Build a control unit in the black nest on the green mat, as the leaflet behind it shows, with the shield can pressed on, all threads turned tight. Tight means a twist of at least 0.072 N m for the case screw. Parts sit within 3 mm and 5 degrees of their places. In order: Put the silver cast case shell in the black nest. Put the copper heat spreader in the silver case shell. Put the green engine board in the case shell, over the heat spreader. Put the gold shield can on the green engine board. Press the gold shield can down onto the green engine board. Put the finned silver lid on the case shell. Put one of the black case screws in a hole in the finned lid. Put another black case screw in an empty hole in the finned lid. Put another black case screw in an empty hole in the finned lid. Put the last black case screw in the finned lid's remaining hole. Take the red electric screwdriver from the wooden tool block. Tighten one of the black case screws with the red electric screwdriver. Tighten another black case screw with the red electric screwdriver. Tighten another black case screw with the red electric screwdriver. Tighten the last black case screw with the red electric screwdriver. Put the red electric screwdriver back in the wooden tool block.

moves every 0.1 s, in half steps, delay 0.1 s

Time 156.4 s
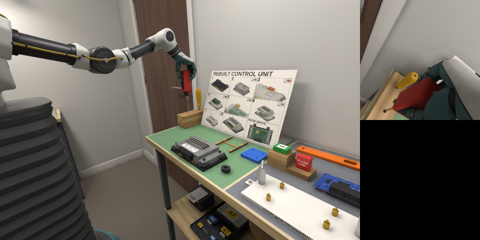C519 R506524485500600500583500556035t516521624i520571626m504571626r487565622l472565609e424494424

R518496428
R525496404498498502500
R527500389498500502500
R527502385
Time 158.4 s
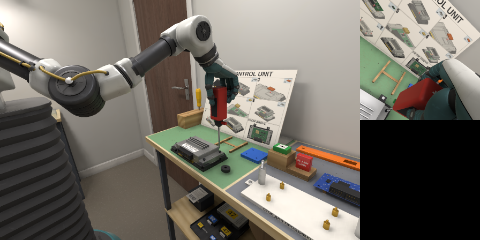C519 R529535390498600499581502559035t516521624i520571626m505571626r487565622l472565609e439512351

R496494499
Rt502553473r501493498
hold
R498496502
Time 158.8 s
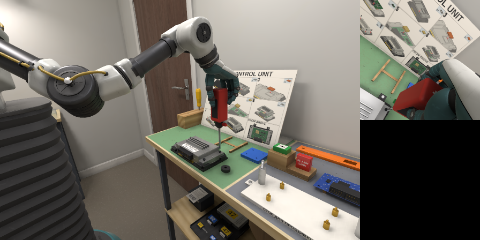C519 R529535390498600499581502559035t514521624i520571626m505571626r487566622l472565609e439512351

R499500504
R499502506
R497504504
R496504499
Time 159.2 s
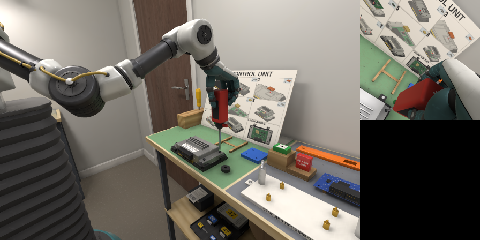C519 R529536390498600499581502559035t513521624i521571626m505571626r487566622l472565609e439512352

R496506499
R496508499
R496514499
R496516499t506553474m500480492r501491497
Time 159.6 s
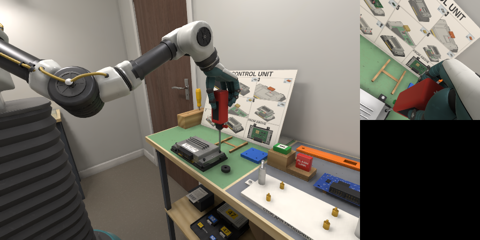C519 R529537390499600499581501559035t513521624i521570626m505572626r487567622l472565609e439513352

hold
hold
hold
hold
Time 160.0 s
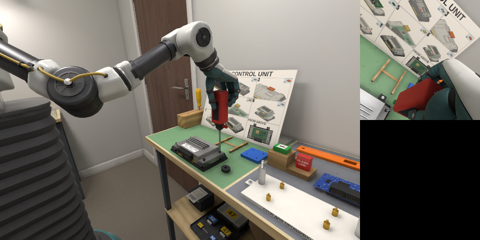C519 R529537390499600499581501559035t513521624i520570626m504571626r487566622l472565609e439513352

Rt507553473
hold
hold
hold
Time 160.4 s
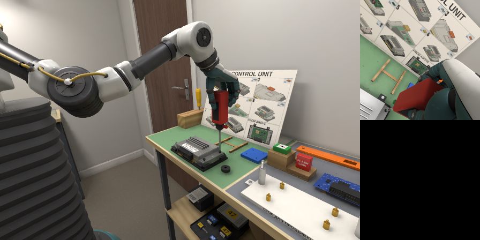C519 R529537390499600499581501559035t513521624i520570626m504571626r487566622l472565609e439513352

hold
R496514501
hold
R496514501t508553473
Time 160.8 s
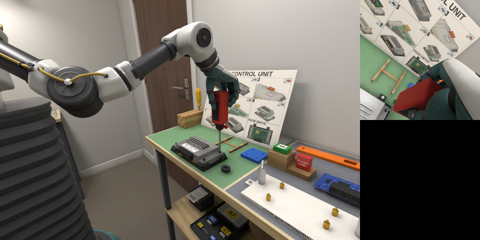C519 R529538390499600499581501559035t513521624i520570626m504571626r487566622l472565609e439513352

hold
hold
R496514501
hold
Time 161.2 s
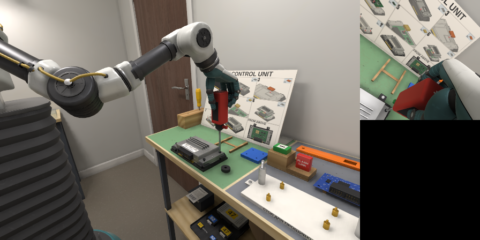C519 R529538390499600499581501559035t515521624i520571626m504571626r487566622l472565609e439513352

R498514502
hold
R496516501
hold
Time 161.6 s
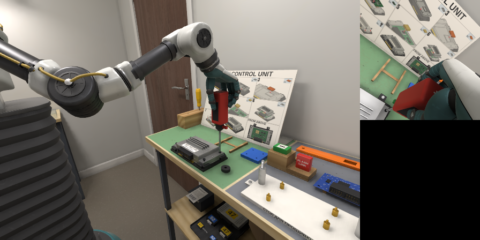C519 R529538390499600499581501559035t515521624i520571626m504571626r487565622l472565609e439513352

hold
hold
hold
R498516502
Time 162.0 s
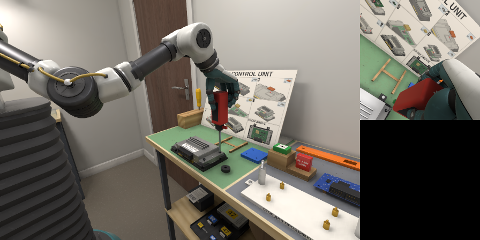C519 R529538390499600499581501559035t515521624i520571626m504571626r487565622l472565609e439513352

hold
hold
hold
hold
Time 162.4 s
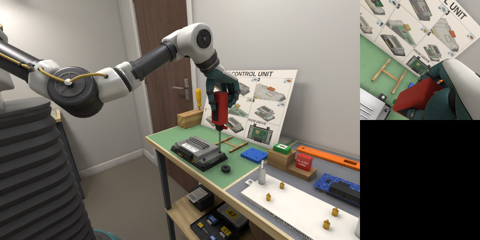C519 R529538390499600499581502559035t515521624i520571626m504571626r487565622l472565609e439513352

hold
hold
hold
hold
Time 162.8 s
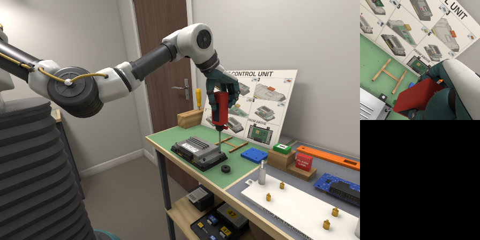C519 R529538390499600499580502560035t511521624i521570626m504572626r487565621l472565609e439513352

Rt512553473m500478491r501494498
Rt517554473i499470488
R496512499500502502500t522555473i499473489
Rt525555472
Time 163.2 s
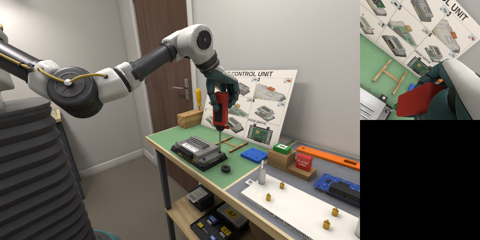C519 R529539391499600500580501561034t500520622i519566625m505572625r487566621l472565609e439513352

hold
Rt525556471i494476489m498477491r501496499
hold
R498512502
Rt525556470i494475489
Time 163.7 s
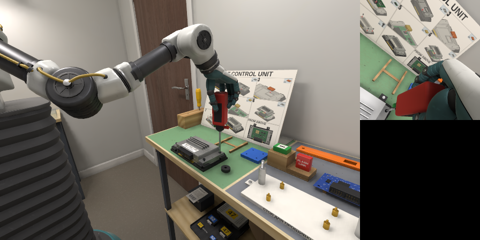C519 R529539390499600499579501561034t504520623i526565625m506572625r488562621l472565609e438513351

R498510500500498502500
R498508500500482502500
R498506500500470502500
R498502500500464502500
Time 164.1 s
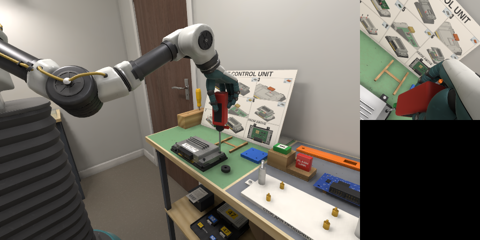C519 R529539390499600499575501566035t505520623i520567625m504572625r487562621l472565609e439512351

R498500502500462500500i500470488m500478492r501498500
R496498503500462500500t519555470r501500501
R495498505500462500500i498467486m501479492r500505502
R494498503500460500500t511554471m501481493r500502501
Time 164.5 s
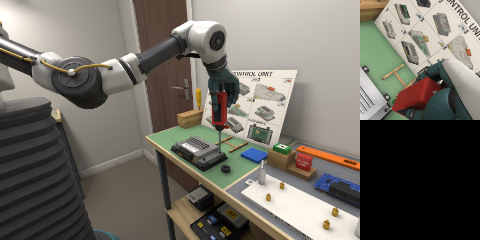C519 R529538390499600499551501586035t521520624i527570626m503570625r488560621l472565609e443506355

R494496501500466500500
Rt504554472m501484493r500498499
R494494499
R494492499t499553473i496465485m501485494
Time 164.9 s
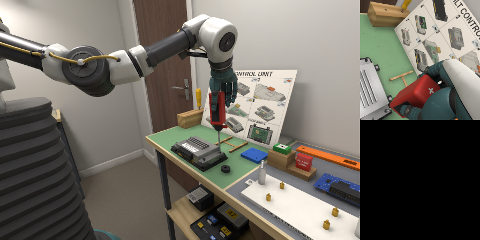C519 R529539390499600499534501594033t528521624i524571626m503568624r488561621l472565609e446502358

hold
R496490499t499552473r500499499
R496488499
Rt498552473r500498499
Rt497552473r501497499
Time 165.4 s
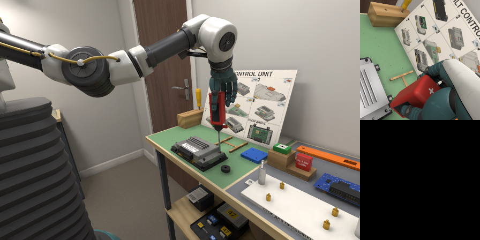C519 R529538390499600499535502594033t527521624i523571626m503568625r488559620l472565609e445502358

hold
Rt498552473m501484493r500499500
Rt498552474m501483493r500501501
Rr500502501
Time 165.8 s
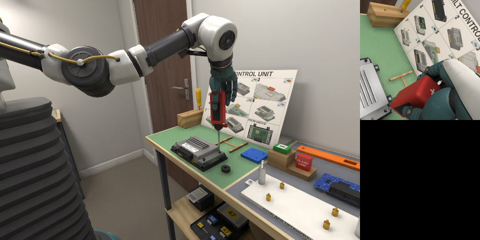C519 R529538390499600499535501594034t524521624i523571626m503569625r488557620l472565609e445502358

Rt498552473r500503501
R494496501
Ri497466486r500499500
Rt502552474m502480492r500496499
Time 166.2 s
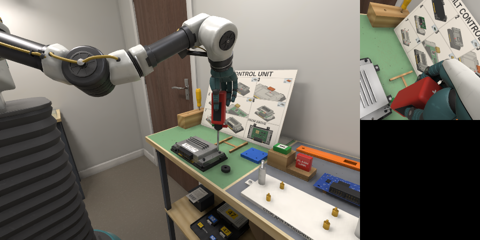C519 R529538390499600499535502594035t518521624i523571626m503571626r488560621l472565609e445502358

hold
Rt502552474m502480491r501500500
Rr500502500
R496492499
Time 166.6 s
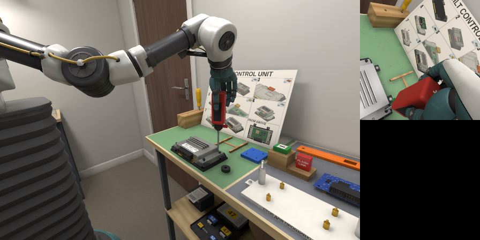C519 R529538390499600499535502594035t518521624i519571626m504571626r488559621l472565609e445502358

R496490499t502552474r501497499
Rr501494498
R494492499
Rt502552474r501497499
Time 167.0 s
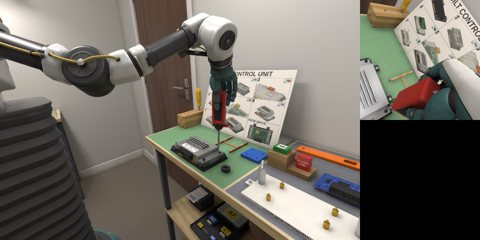C519 R529538390499600499535501594035t517521624i519571626m504571625r488559620l472565609e445502358

hold
hold
R488482496
R479474489500502498500
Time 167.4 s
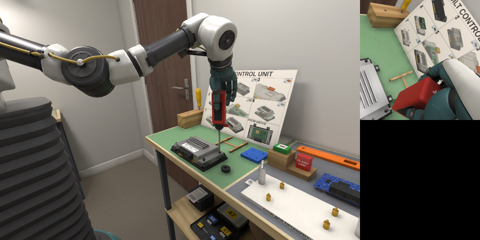C519 R529537390499600499535502594035t516521624i519571626m504571625r488559620l472565609e445502357

R459474472500504498500
R441482460500506500500
R433488455500506500500
R437492459502506500500
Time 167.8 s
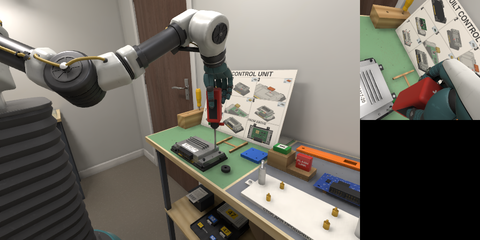C519 R521534385500600499538501593035t516521624i519571626m504571625r488559620l472565609e439505337

R451498471502506502500t501552474r501496499
R468504482
R483504494
hold
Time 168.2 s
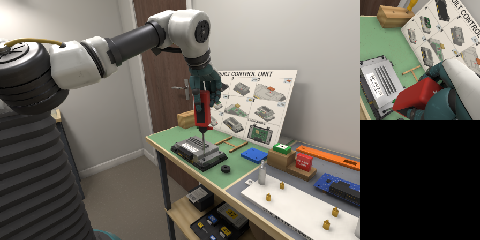C519 R513535379499600499540501591035t515521624i519571626m504571625r488560621l472565609e434500324

hold
hold
hold
hold
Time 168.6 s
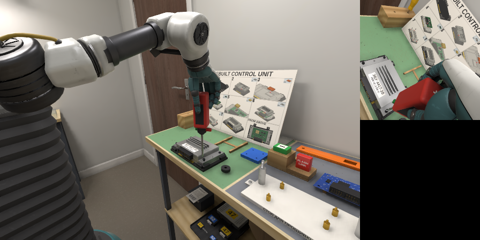C519 R513535379499600499540501591035t514521624i519571626m504572625r488560621l472565609e434499323

R500498498
R502502498
R502504498
R498504500
R496506499
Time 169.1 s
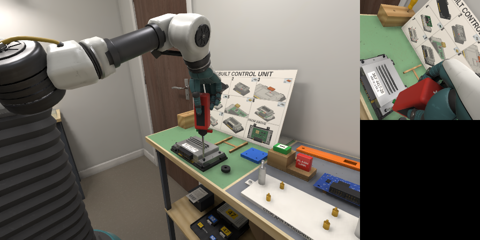C519 R513537379499600499541501591035t514521624i519571626m504572625r488560621l472565609e434500324

R496508499
R496512499
R498516500
R498516500
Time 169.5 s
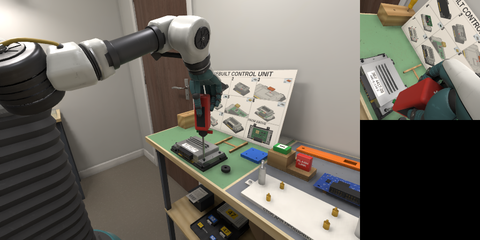C519 R513537379500600500540501591035t514521624i520571626m504572625r488560621l472565609e434501324

hold
hold
Rm501479492r501495497
hold
